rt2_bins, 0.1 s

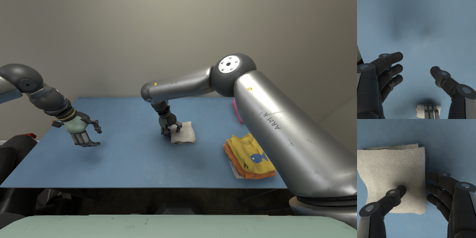R 535 35 34, 2 -22 -98, -9 97 -22, 36, tips 0 -27 145, 23 26 147, 0 26 146, -23 26 147. L 437 393 124, 1 -14 -99, 100 0 1, 48, tips 0 34 145, 23 -32 147, 0 -32 147, -23 -32 147. Base. Head 0 49. Camera 133 3 602, 66 0 -75, 0 -100 0

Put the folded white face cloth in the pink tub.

0 128 128 126 128 128 128 184 128 128 128 128 128 128 128 128 128 128 128 128 128 128 128 128 128 128 157 128 128 128 128 128 128 128 128 128 128 128 128 128 128 128 128 128
